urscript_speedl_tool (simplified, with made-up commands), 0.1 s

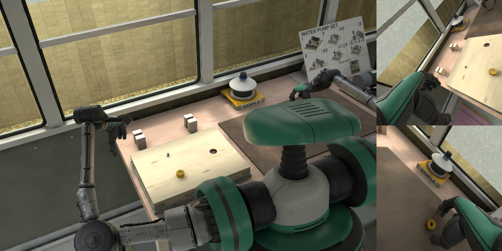R 453 893 1285, -2 100 1, -58 -2 81, 46, tips 15 16 124, 24 77 125, 6 78 126, -9 40 66, -21 39 60. L -271 721 865, 0 100 0, -16 0 -99, 70, tips 15 -4 124, 21 -89 126, 4 -90 125, -13 -90 122, -28 -92 108. Base. Camera 950, -3 60 80, 100 6 0

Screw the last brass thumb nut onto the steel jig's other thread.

right: speedl(in_tool([0.002, 0.004, 0.063, 0.03, -0.02, -0.04]), a=5)
right: rq_move(132)
right: set_thumb([0.000, 0.000, 0.000])
right: set_index([0.000, 0.000, 0.000])
right: set_middle([0.000, 0.000, 0.000])
right: set_ring([0.000, 0.000, 0.000])
right: set_little([0.000, 0.000, 0.000])
left: speedl(in_tool([0.000, 0.000, 0.000, 0.00, 0.00, 0.00]), a=5)
left: rq_move(68)
left: set_thumb([0.000, 0.000, 0.000])
left: set_index([0.000, 0.000, 0.000])
left: set_middle([0.000, 0.000, 0.000])
left: set_ring([0.000, 0.000, 0.000])
left: set_little([0.000, 0.000, 0.000])
set_base([0.000, 0.000, 0.00])
